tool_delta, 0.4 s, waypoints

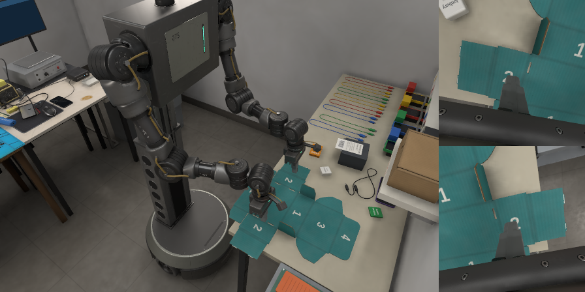R 142 912 600, 11 99 -7, -56 0 -83, 0. L 301 911 837, 12 99 -8, -55 0 -83, 0. Base. Camera 997, -2 68 74, 100 2 0

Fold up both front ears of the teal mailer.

R402537524500492500501 L402463523500491500501
